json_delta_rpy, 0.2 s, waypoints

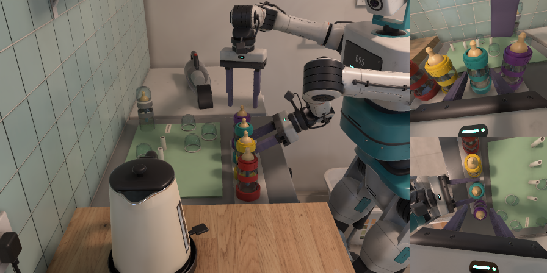R 464 -88 183, 0 0 -100, 89 -45 0, 67. L 475 -37 55, 88 -15 -46, -17 -99 0, 66. Base. Camera 738 1024 679, -12 -87 -47, -99 16 -4

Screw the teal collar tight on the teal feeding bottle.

{"right": {"position": {"x": 2.9, "y": 17.8, "z": 0.2}, "rotation": {"roll": 0.0, "pitch": 0.0, "yaw": 26.5}}, "left": {"position": {"x": -0.6, "y": -0.4, "z": -0.1}, "rotation": {"roll": 0.0, "pitch": 0.0, "yaw": -0.1}}, "base": {"forward": -0.6, "left": 0.0, "turn_left": 0.0}}
